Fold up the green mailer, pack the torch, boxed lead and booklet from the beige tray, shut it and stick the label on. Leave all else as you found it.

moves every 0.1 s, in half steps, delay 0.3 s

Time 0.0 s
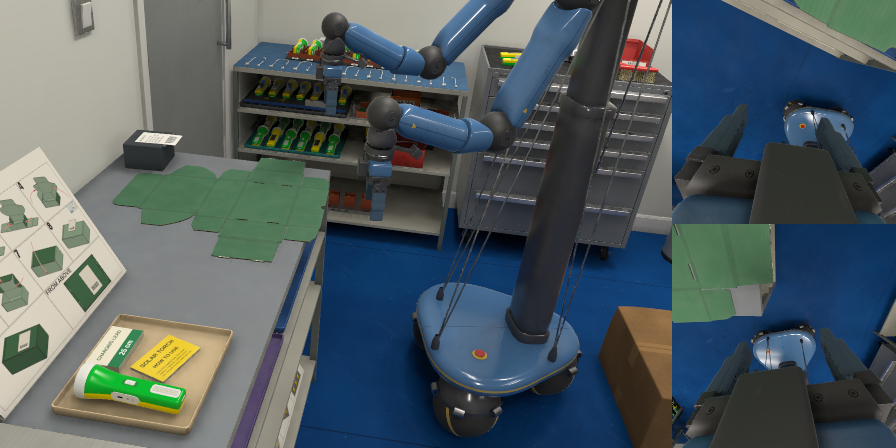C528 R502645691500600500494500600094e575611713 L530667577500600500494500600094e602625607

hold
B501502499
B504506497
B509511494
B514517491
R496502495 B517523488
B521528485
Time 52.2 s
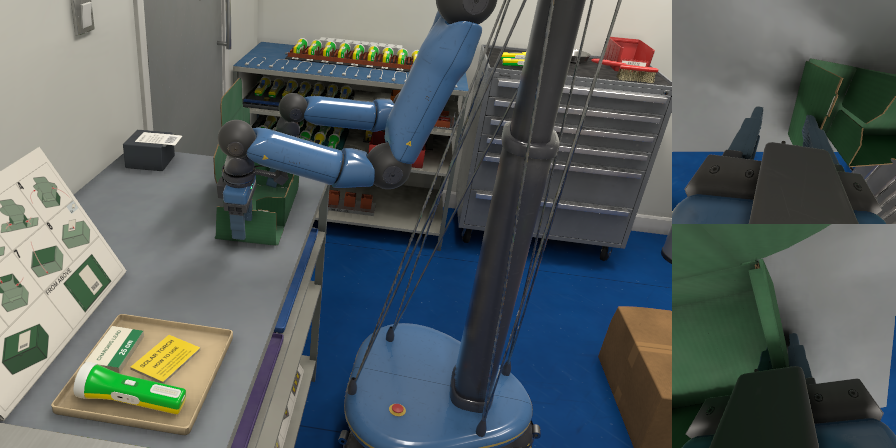C528 R465686643478597509512494599016e555628656 L455674556502598519511481598055e532629554

L497512503
L498500505504500498500
L497494503512500497500
L499486507523500497500
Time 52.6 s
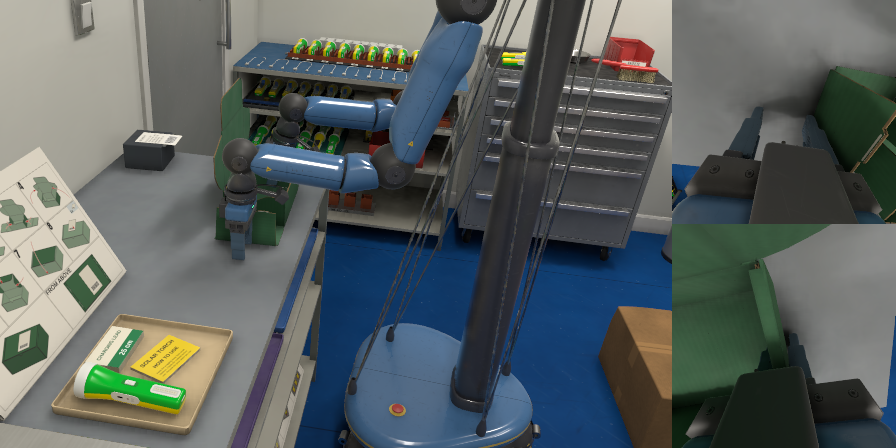C528 R465686643478597508512494599016e555628656 L455686553500600504511496599055e535630556

L499478512531500497500
L500468520535502495500
L501462532535502495500
L503460547537500495500
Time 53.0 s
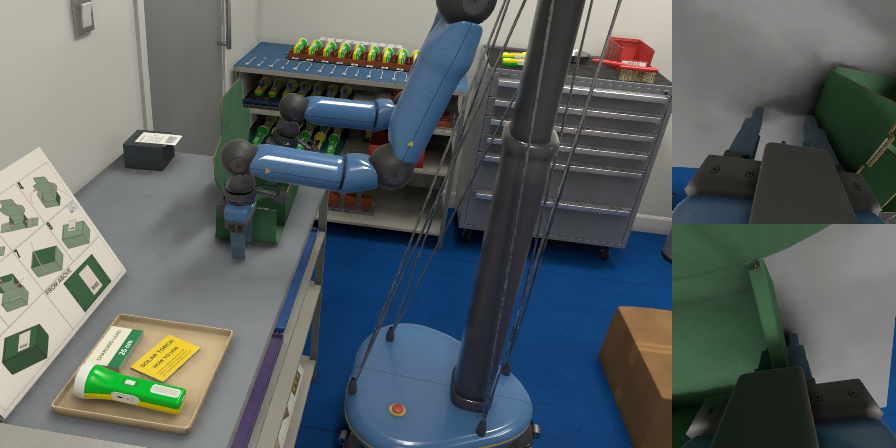C528 R465686643478597508512494599016e555628656 L455684554501599516510484598055e533629554

L505462561537500495500
L506470574527500497500
L506478578513502499500
L504482559508502499500
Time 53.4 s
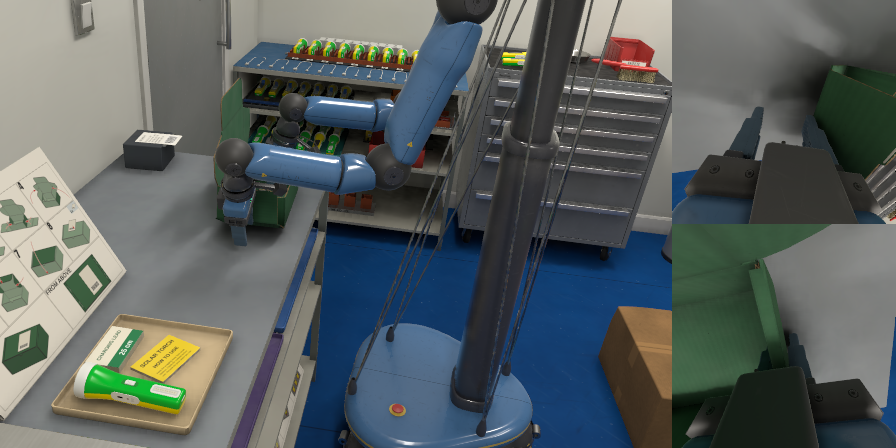C528 R465686643478597508512494599016e555628656 L456675561504591541509458590055e531629552

L502478530510500498500
L501476528510500498500
L503480540508500499500
L504484549
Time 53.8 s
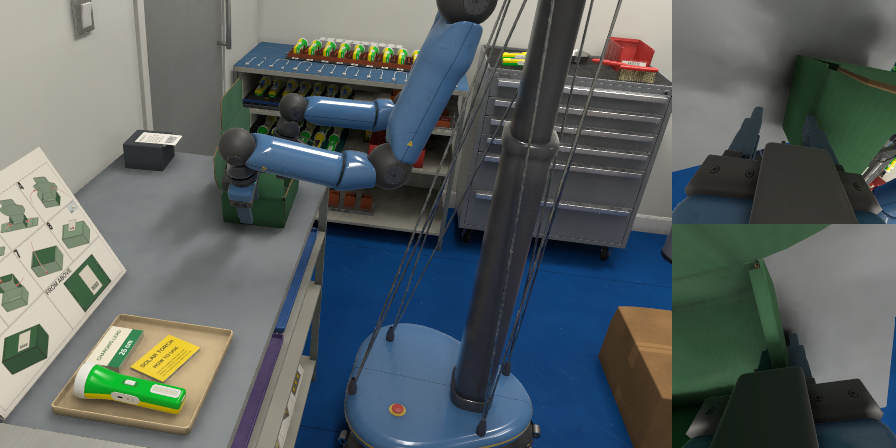C528 R465686643478597508512494599016e555628656 L458669575505585552509448585055e533629554

L502484549498502501500
L502492545492502501500
L502500539487500501500
L501514526481500502500
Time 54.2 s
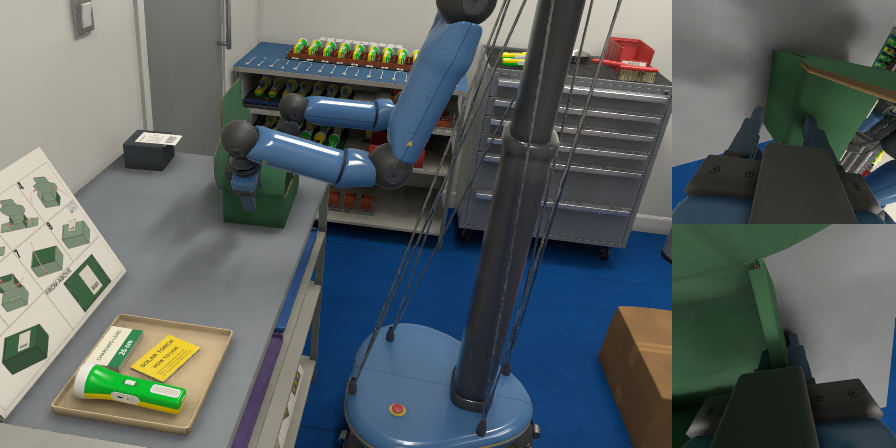C528 R465686643478597508512494599016e555628656 L459664583506583555509444583055e533629556

L498526514473500503500
L497534508469500503500
L497538503467500504500
L497540499467500504500
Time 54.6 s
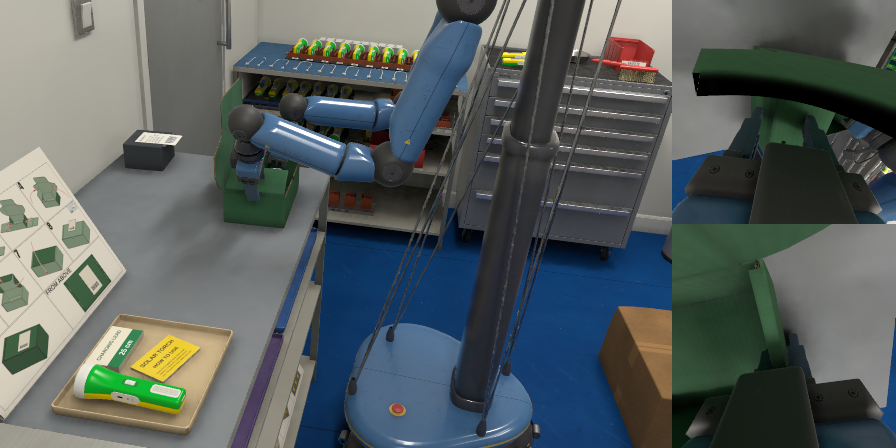C528 R465686643478597508512494599016e555628656 L459665590505590544510455589056e534630560

L497540499467500504500
L496538502472498510500
L496536502476498519500
L498534501481498526500
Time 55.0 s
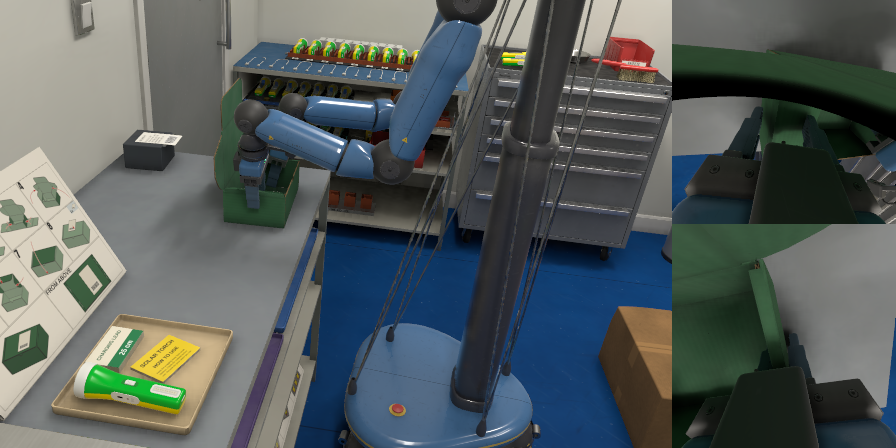C528 R465686643478597508512494599016e555628656 L459673591502598521511479597056e535630563

L498532501484498529500
L497520499489500520500
L497508499
L498502501498500501500
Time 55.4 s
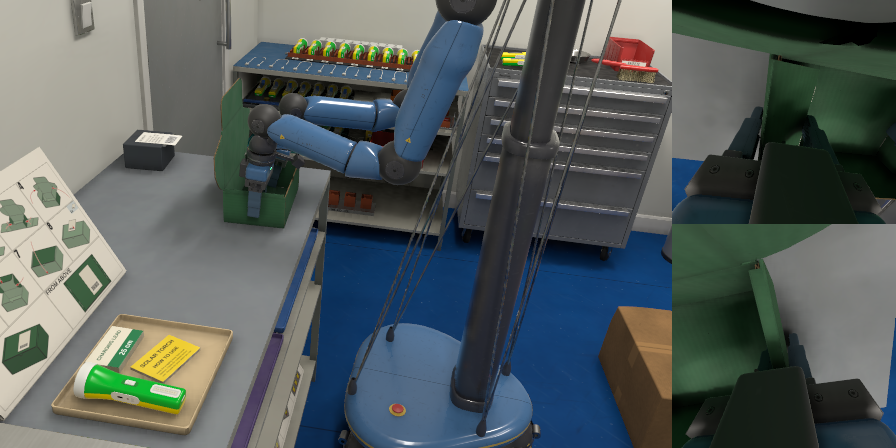C528 R465686643478597508512494599016e555628656 L459681591486599503511498599056e543631563

L498502501
hold
L497502499500500500490
L495504483497500503490
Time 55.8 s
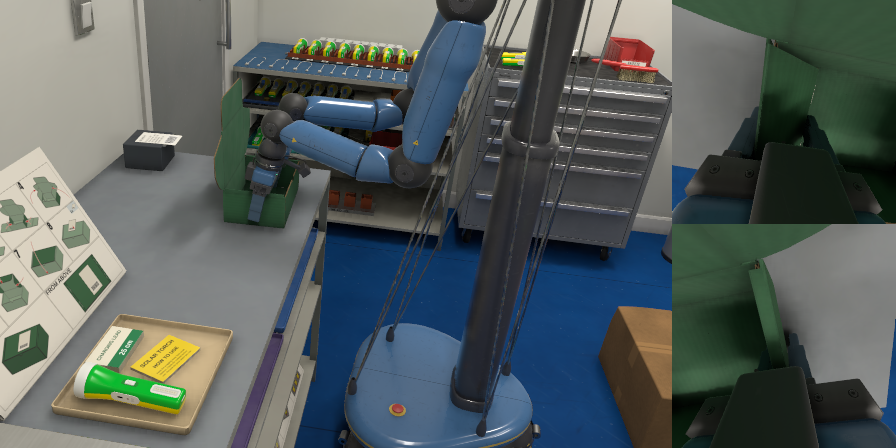C528 R465686643478597508511494599016e555628656 L459682591480598499511503599056e545632563

L492506462493500510490
L492502466493500510460
L495500485
L498508490
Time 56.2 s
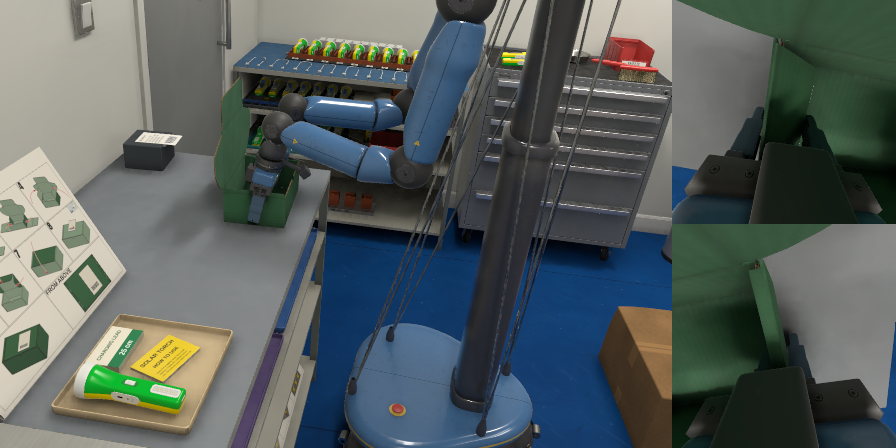C528 R464686643478597508511495599016e555628656 L459683588477597497511505599047e547632562

L499520494
R501518508503500503500 L498526496
L498530496
L500534496496500500496
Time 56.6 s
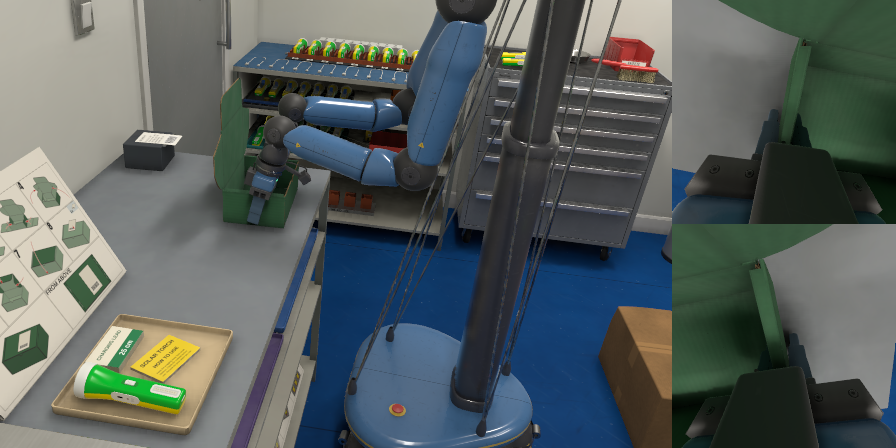C528 R464686642478597508511494599016e555628656 L458684585475597498510505599016e548632561

L500538496
L498538496
hold
hold
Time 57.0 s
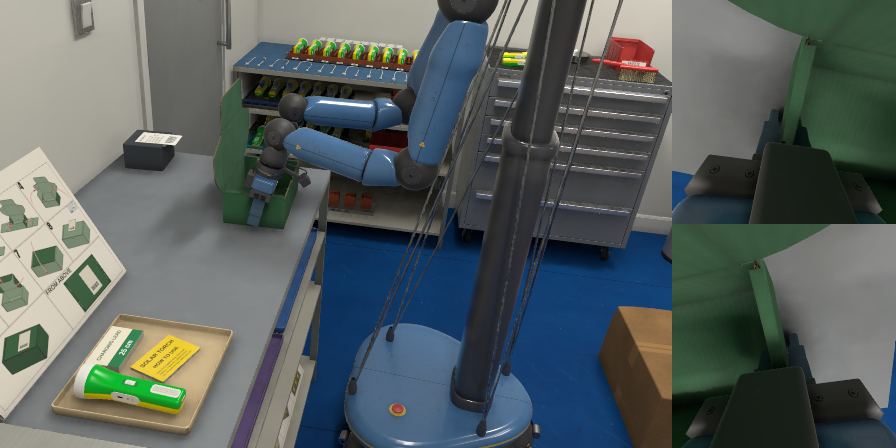C528 R464686642478597508511494599016e554628656 L458685585475597497509506599016e548632561

hold
hold
R494504501500500500500 L494504501500500500500
hold
hold
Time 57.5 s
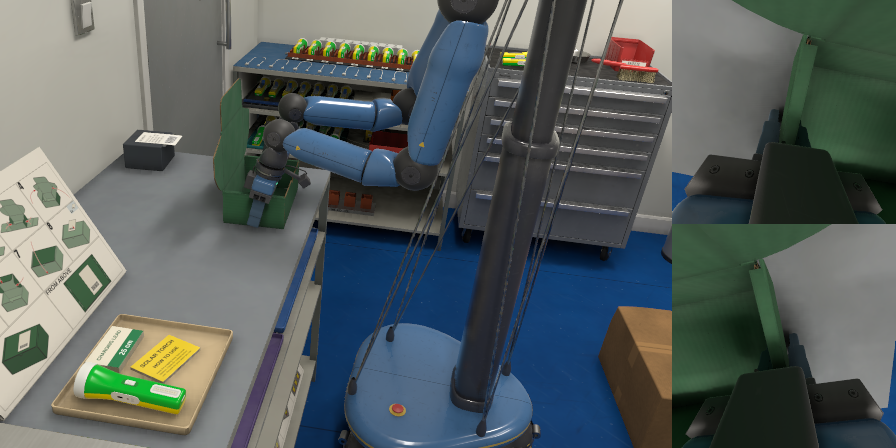C528 R464686642478597508511494599016e554628656 L458685585476597497510506599016e547632562

hold
hold
R500500500500500500500 L500500500500500500500
hold
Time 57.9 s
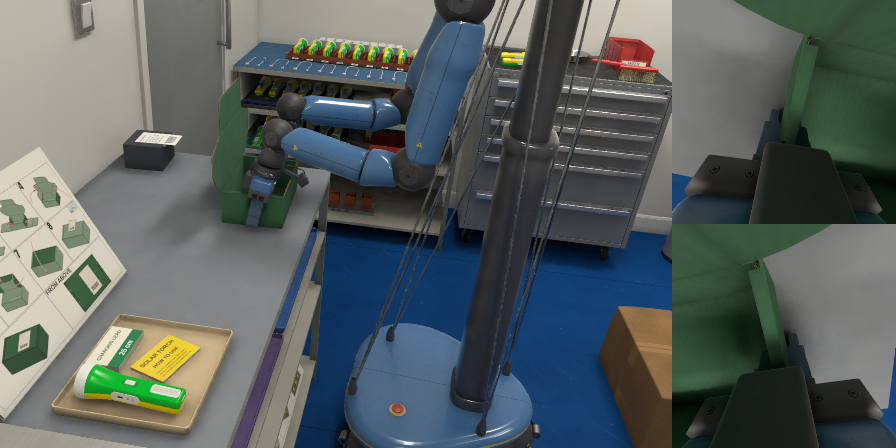C528 R464685642478597507511495599015e554628656 L457685585476597497509505599015e547632562

hold
hold
R500500500503500501529 L500500500498500501540
R502506504 L501512497496502502540
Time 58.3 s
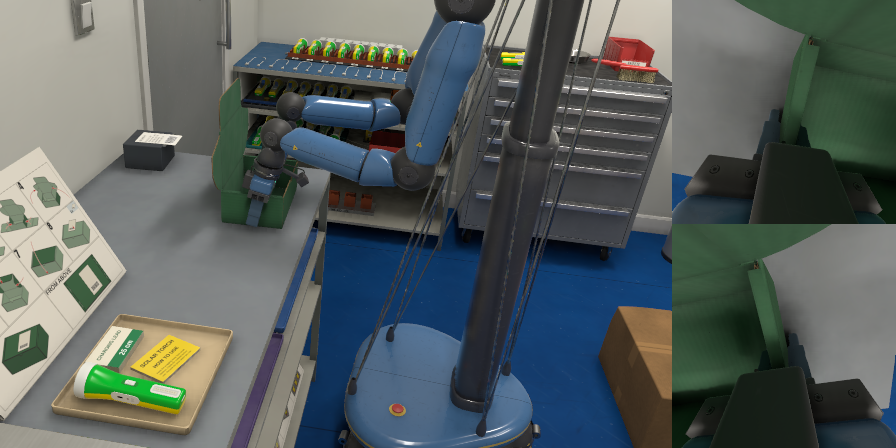C528 R464685642479598507512496599015e554628656 L458685585477597498509504599015e547632562

R505514507506498504500 L504528494495504504540
R505518507 L507532495495502502540
L509532496496500502540
R502518504 L507534501500502500535
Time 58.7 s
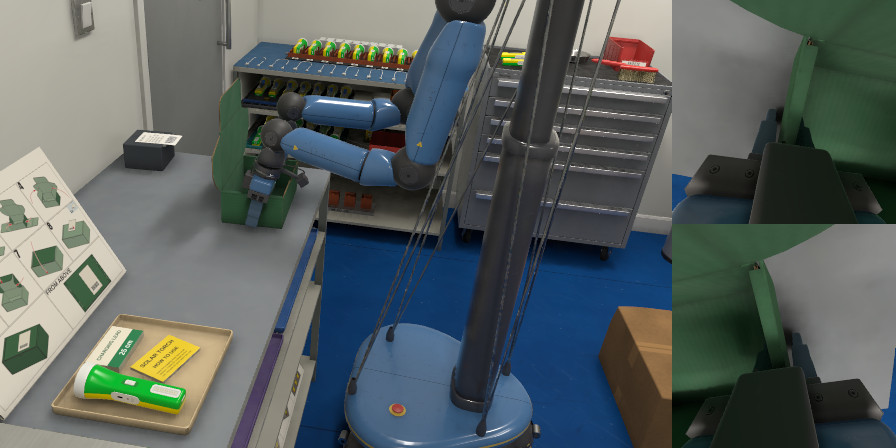C528 R464685643478597507511495599030e554628656 L457685585476597497510505599029e547632562

hold
hold
hold
L507536510500502500500
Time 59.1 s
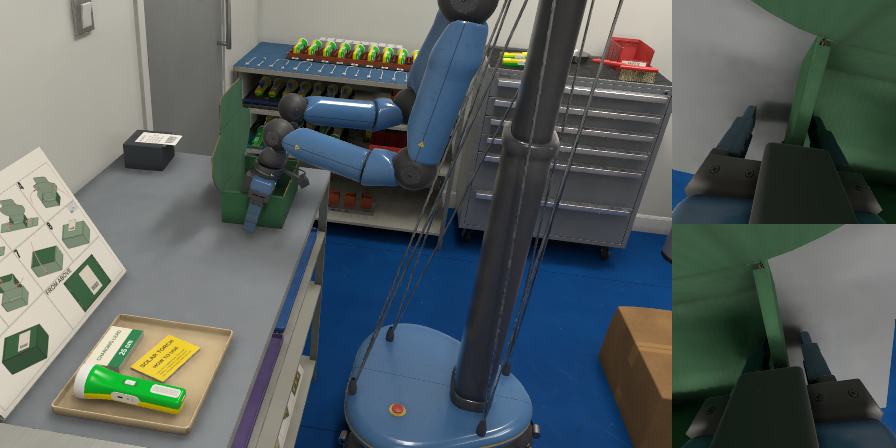C528 R464685643477597509511493599043e554628656 L457685583475597495509508599078e547632561

hold
hold
hold
R499508503 L506520508
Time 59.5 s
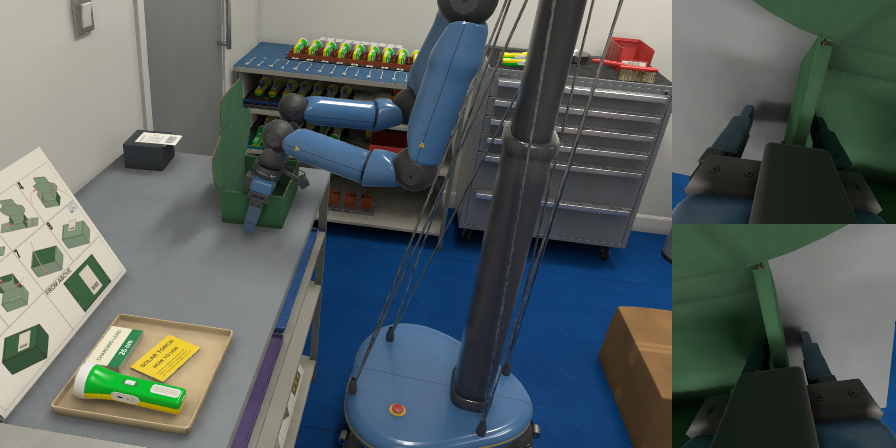C528 R464685643478597509511493599044e555628656 L457685584475597497510506599080e547632561

R497492499 L505498507
R496458495 L503462507
R498416495 L500422509
R500398496500494504500 L502406505
R500402500500486504500 L504410500
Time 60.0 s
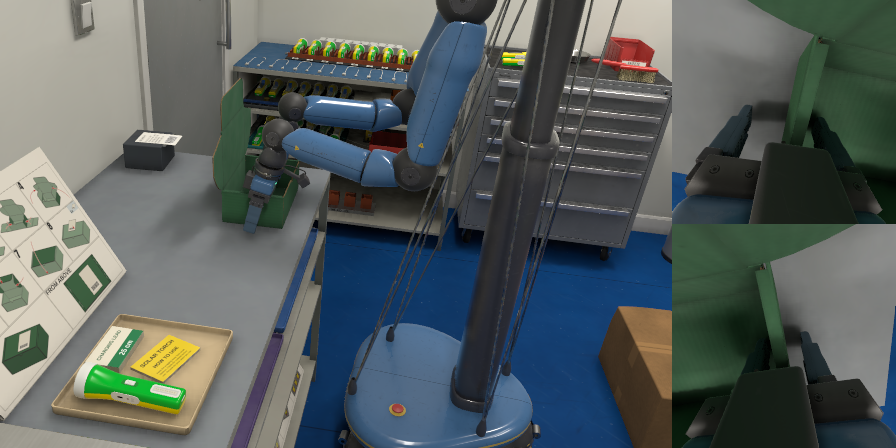C528 R464684643478597509511493599044e555629656 L458684585477597497511506599083e548633562

R499426512498476505500 L503424483502500499500
R496454521497468508500 L503440462506500499500
R496474526497466508500 L505458443508500499500
R496482526497464508500 L509470431508500499500
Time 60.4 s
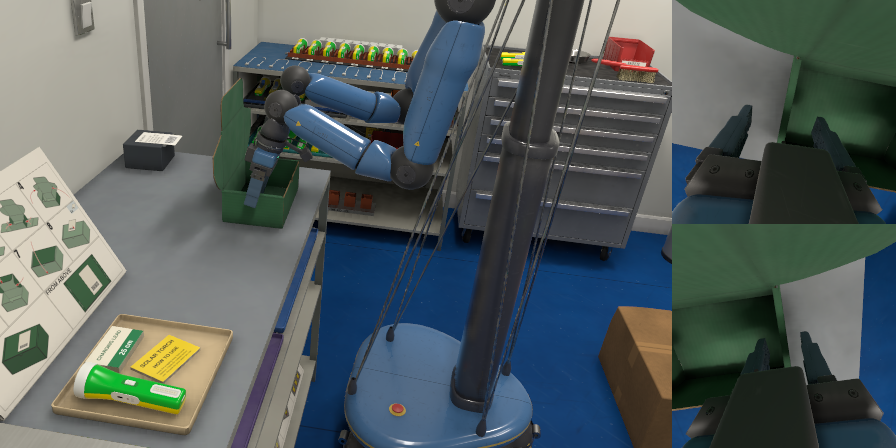C528 R464665642475596508506494600044e554628656 L459666586475597496511507599083e545632563

R500488524497464508500 L507484447506500499500
R502490523497464508500 L503494477
R500490524498466510500
R498490525498466510500
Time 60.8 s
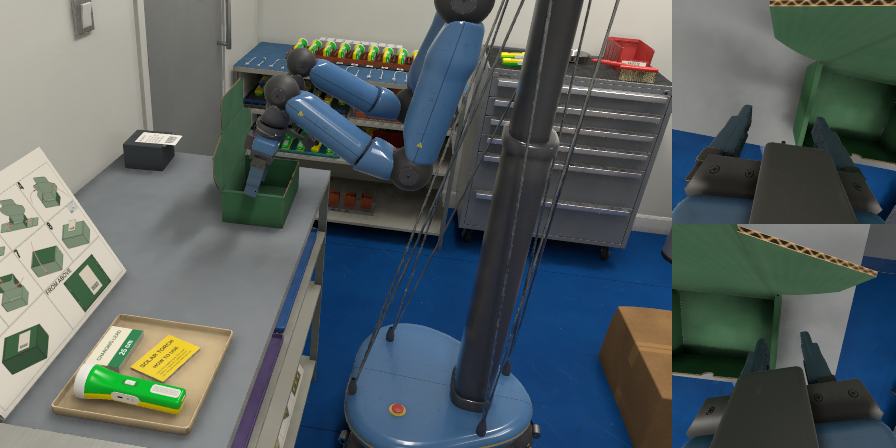C528 R463657648468595498480496598044e556629659 L460656574475597502511501599083e546632560

R499492527497464508500 L499502503
R501490526495464509500
R502488523495466509500
R502490523497466508500
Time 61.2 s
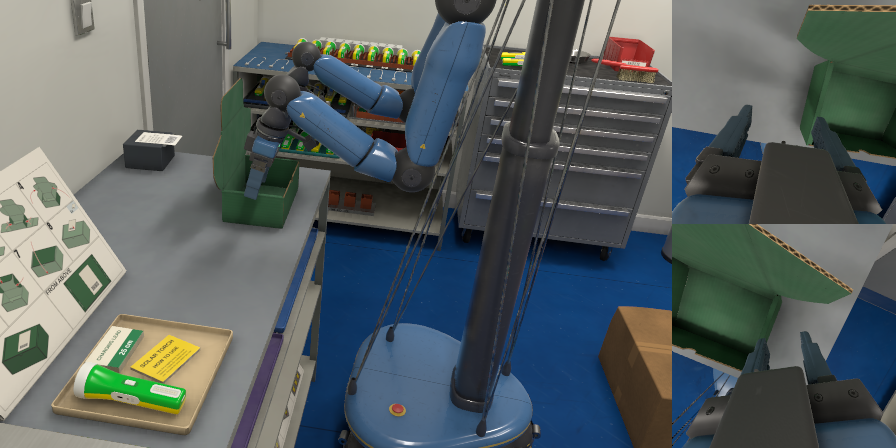C528 R463654653464592486455496589044e558630662 L460655571476597503511500599083e546632559

R500490524497464508500
R501490526497464508500
R501490526497466508500
R498488525497466508500
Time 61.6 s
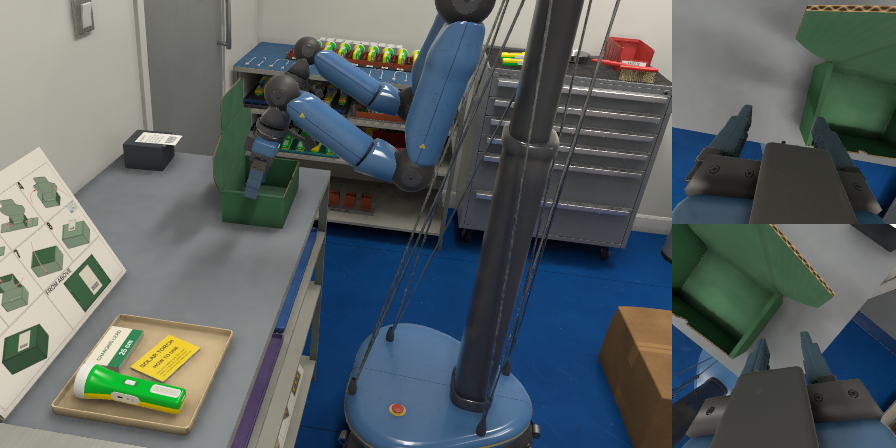C528 R463652658464589473433495574044e558629665 L460655571476597503511500599083e546632559

R495488524497464508500
R488488523496464506500
R478486520495464504500
R466482522495464502500
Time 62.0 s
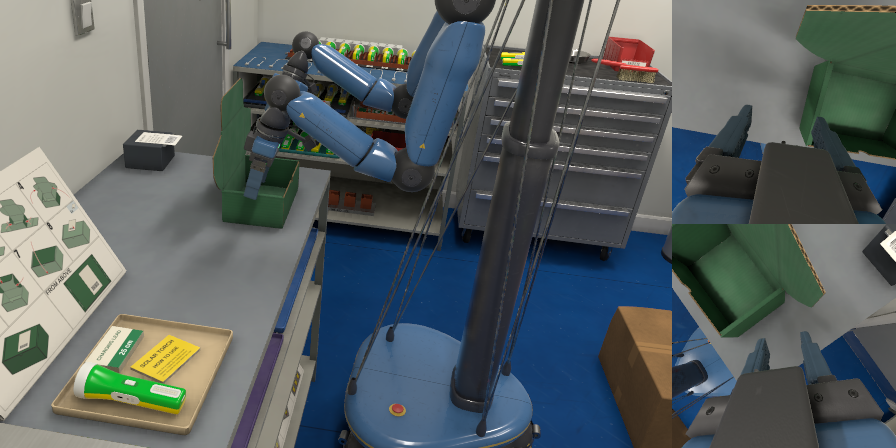C528 R463649665468586460414491550044e553627671 L460655571476597503511500599083e546632559

R447478519493466499500
R428476516494466496500
R446482511497476497500
R479492503
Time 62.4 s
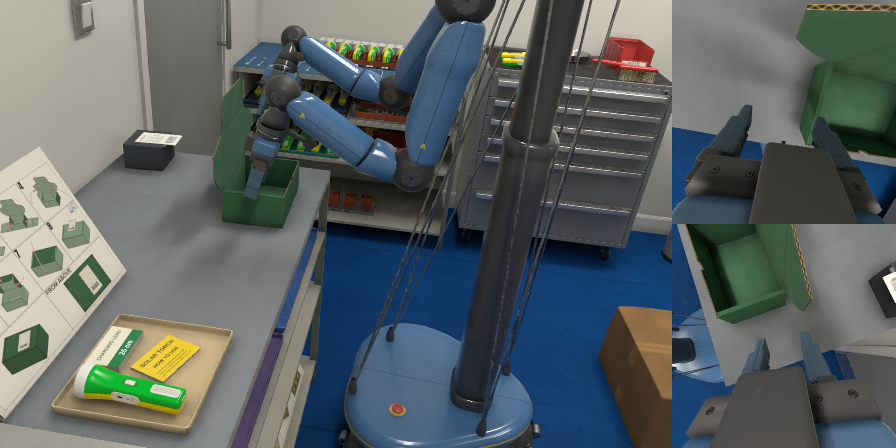C528 R456646669478583449404490524044e539620677 L460655571476597503511500599083e546632559

R500498500500500500500
hold
hold
hold
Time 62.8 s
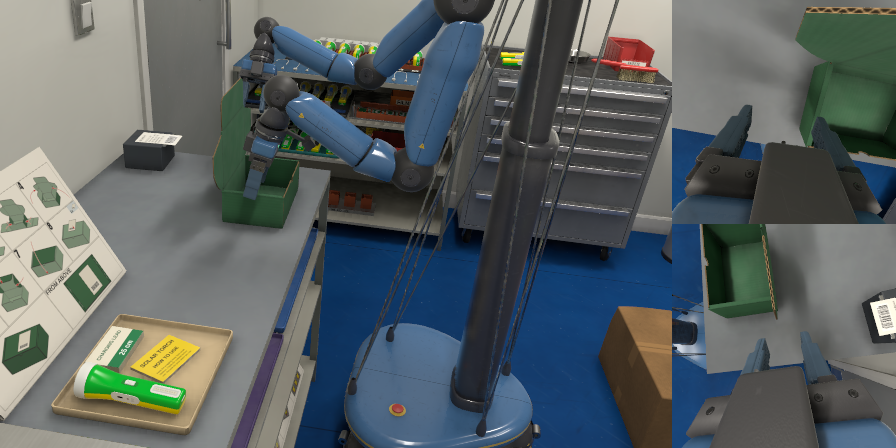C528 R447643671488582444401492510044e529613680 L460655571476597502511500599083e546632559

hold
R501502502
hold
hold
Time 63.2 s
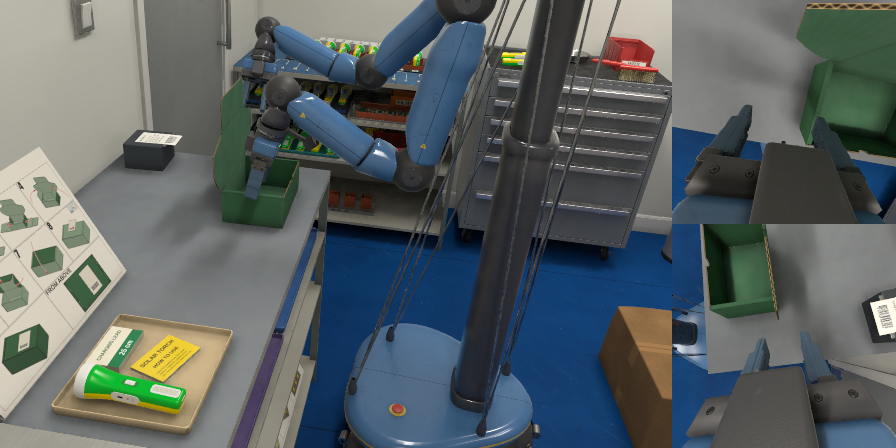C528 R448643671487582444401492511044e529613680 L460655571476597503511500599083e546632559

hold
hold
R498500501 L501500502 B500501499
R497500503 L500500504 B500503498
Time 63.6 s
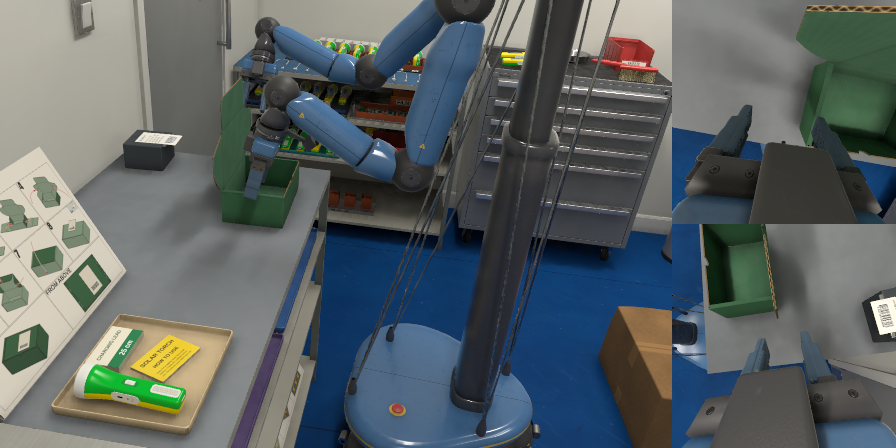C528 R448643671487582444401492511044e529613680 L460655571476597503511500599083e546632559

R498500505 L500500504 B499504498
R500498504500498500500 L502500504500498500500 B499505498
R501498506 L505498507 B499506498
R500498509 L504498509 B499507497
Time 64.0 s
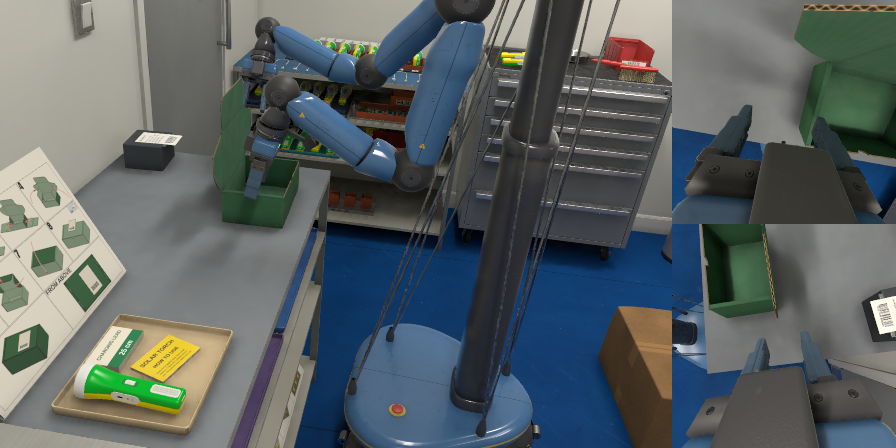C528 R447643672487582444401492511044e529612680 L460655572476597502511500599083e546632559

R500500509500498500500 L502500510 B499508497
R498500510 L503500512500498500500 B499509496
R497500512 L504500514 B498510496
R498500514500498500500 L504500514502498499500 B498511496
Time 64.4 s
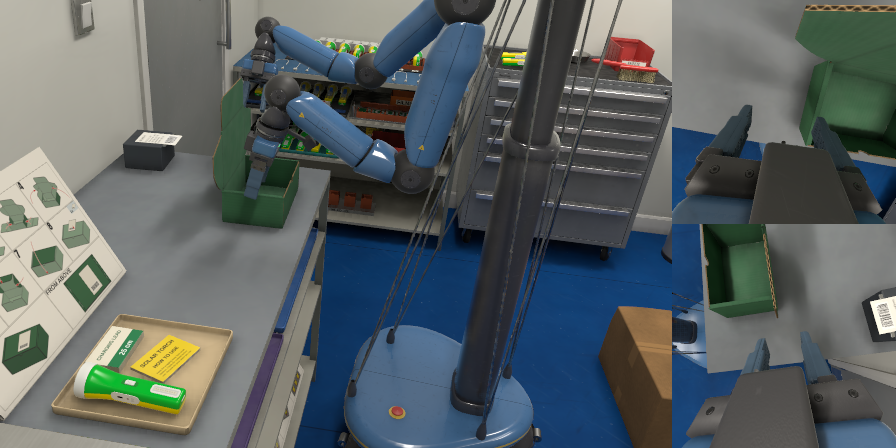C528 R448643672487582444401492511044e528611678 L460655571476597502511500599083e545632556

R499498513 L506500515 B498512495
R498498514502498499500 L505500515500498500500 B498513494
R498500516 L503500516 B498514494
R497500517500498500500 L504498518500498500500 B498514495
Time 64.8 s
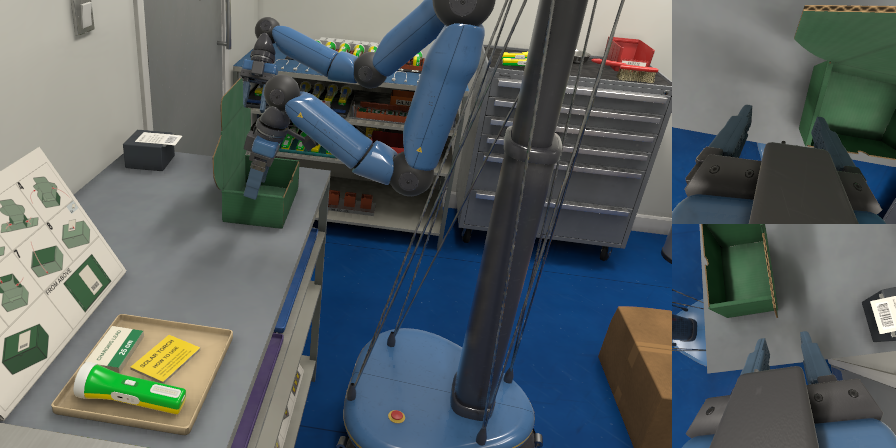C528 R448643672488582444401492511044e528610676 L460655571476597503511500599083e545632552

R495500518 L505500517 B498514494
R497500517500498500500 L506500519500498500500 B497515494
R497500519500496500500 L507500521500496500500 B497516493
R497498519 L507498521 B498516493
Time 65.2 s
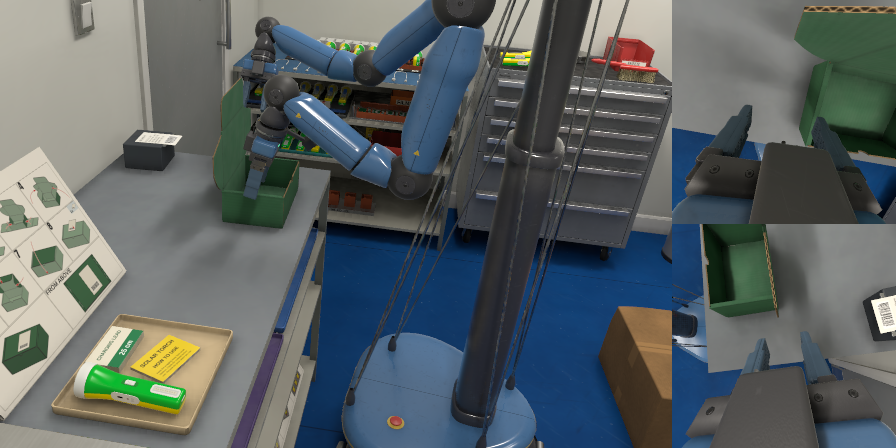C528 R447643672488582444401493511044e527608673 L460655571476597503511500599083e543632548

R497498519501498502500 L504498520500498500500 B498516493
R495500519500498500500 L504500520500498500500 B497516494
R496500521500498500500 L504500520500496500500 B497517494
R498498521500498500500 L507500521 B498517493
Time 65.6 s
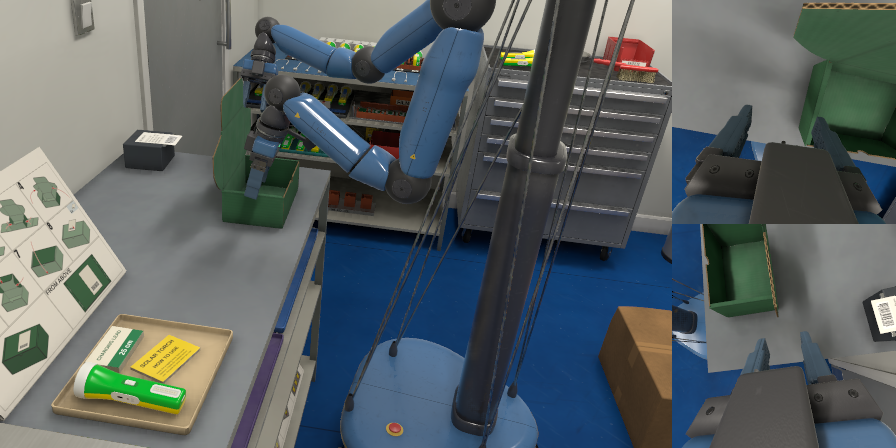C528 R448643672488582444401493511044e526605671 L460655572476597503511500599083e542632544

R497498519500496500500 L507500521500498500500 B498516493
R495498518 L504500520 B497516494
R497500519500498500500 L504500520502498499500 B497516494
R497500519 L506498519 B498515493
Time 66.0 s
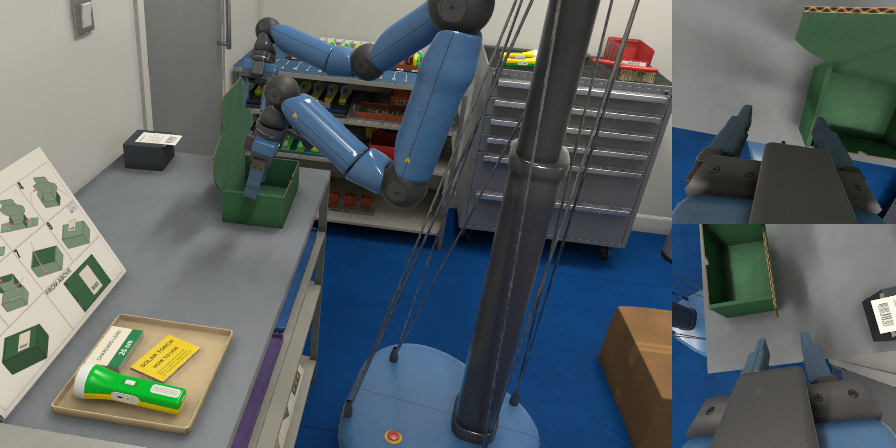C528 R448643672488582444401493511044e525601667 L460655571476597502511500599083e539632537

R497500519503498501500 L506498519500498500500 B498514493
R497500519 L505500517500496500500 B498514494
R497498517500498500500 L505500517 B498514495
R498498514 L505500517500498500500 B498514495
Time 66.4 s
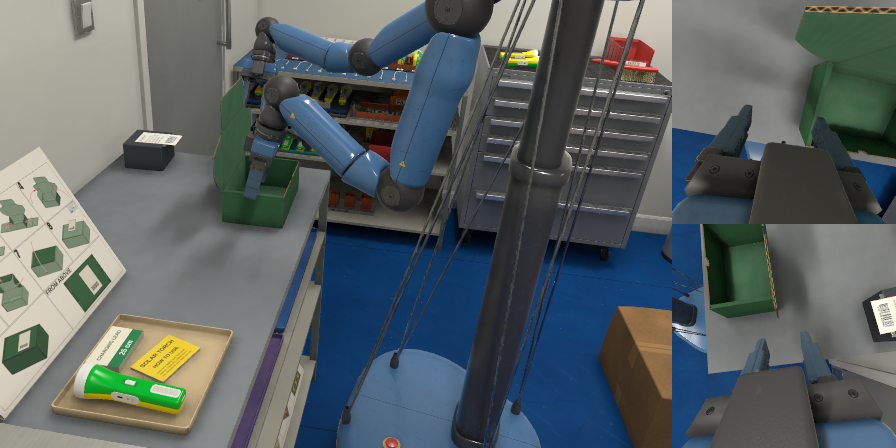C528 R448643672487582444401493511044e524599664 L460655571476597503511500599083e537632534

R498498514500498500500 L505500515 B498513495
R498500514500496500500 L504498514500498500500 B498511495
R497500512 L504498514 B498510496
R499500513 L504500514 B498510496
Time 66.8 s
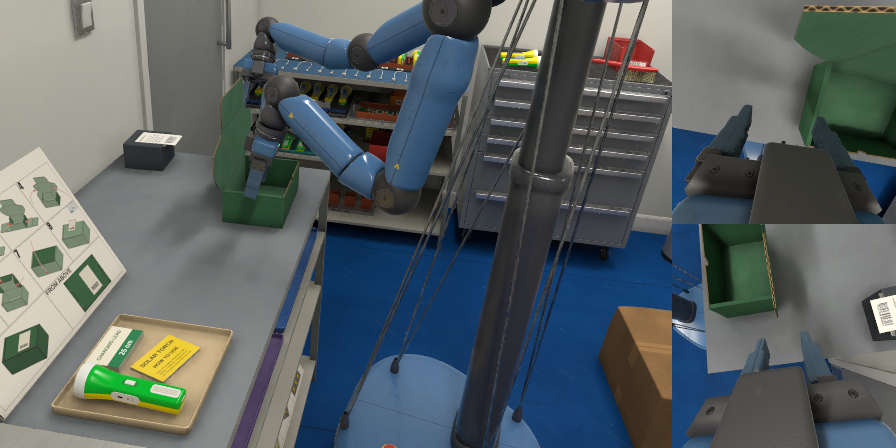C528 R448643672487582444401492512044e522594661 L460655571476597503511500599083e534632529

R499500512 L503500512500498500500 B499509496
R500498509500498500500 L504500509 B499507497
R499498507 L503500507 B499506497
R499500507 L501500506 B499506498
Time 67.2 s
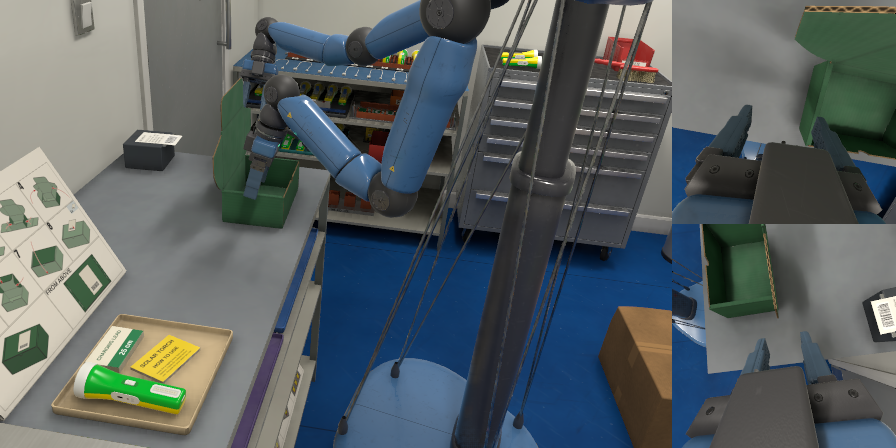C528 R448643672487582444401493511044e521590660 L460655571476597503511500599083e532631526

R501500506 L502498505 B499505498
R500500504 L502498504
B500501499
hold
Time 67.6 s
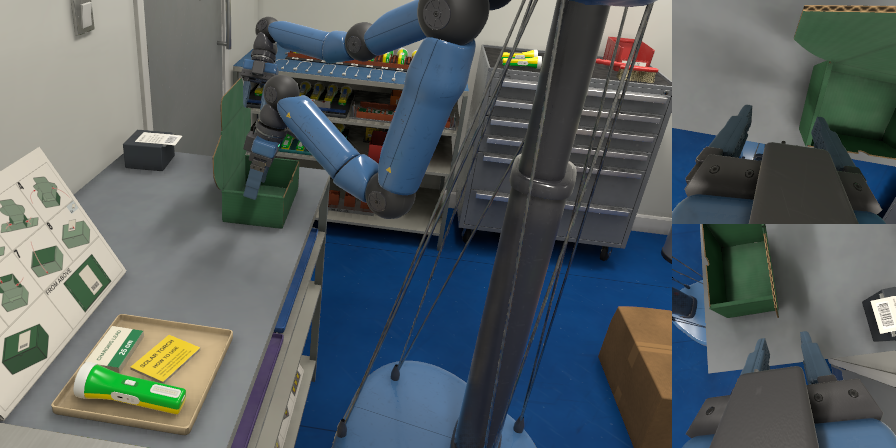C528 R448643672487582444401493511044e520588659 L460655571476597503511500599083e531631525

L501500502
hold
hold
hold
